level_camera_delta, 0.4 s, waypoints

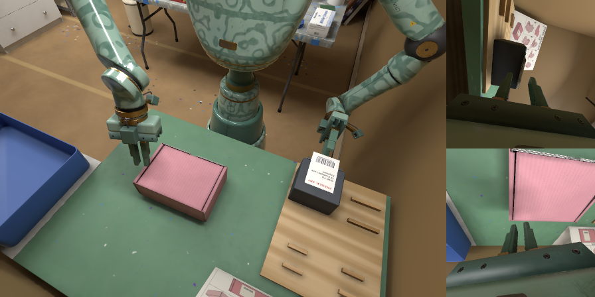R -204 512 329, -3 94 -34, 100 0 -8, 14. L 320 574 404, -42 -2 -91, 1 -100 2, 34. Base. Camera 1474, 1 81 58, 100 -1 0

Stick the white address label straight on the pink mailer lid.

R500501500 L489498476500500499479 B500500500
